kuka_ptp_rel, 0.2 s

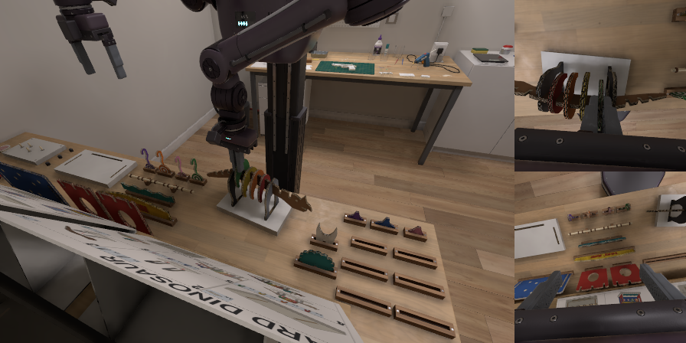R joints -17 134 24 119 -67 35 143, 412 -304 424, 0 0 -100, 0 100 0, 110. L joints 93 16 -116 110 -65 -6 -2, 360 29 177, 0 0 -100, -7 -100 0, 6. Torso joints 856. Base. Camera 798 323 586, -68 -36 -64, -43 90 -5

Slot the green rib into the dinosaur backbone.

L: PTP_REL {A1 -0.06, A2 0.08, A3 -0.09, A4 -0.10, A5 0.09, A6 -0.05, A7 -0.18}
L: GRIP(0.0)
